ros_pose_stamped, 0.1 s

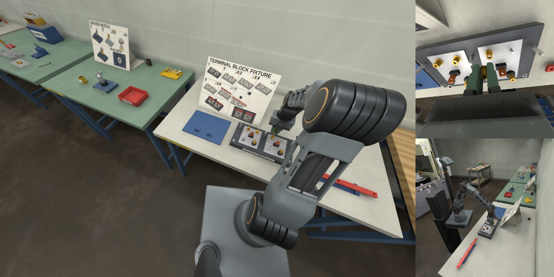R 471 -122 111, 1 0 -100, -34 -94 -1, 12. Base. Camera 10 174 671, 55 6 -83, 10 -99 0
pose: {position: {x: 0.4705, y: -0.1223, z: 0.1109}, orientation: {x: -0.985, y: 0.170, z: -0.003, w: 0.003}}
gripper: {position: 0.0124}
base: {forward: 0.0000, left: 0.0000, turn_left: 0.000}

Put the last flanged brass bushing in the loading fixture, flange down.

pose: {position: {x: 0.4570, y: -0.1705, z: 0.1021}, orientation: {x: -0.985, y: 0.171, z: -0.002, w: 0.000}}
gripper: {position: 0.0004}
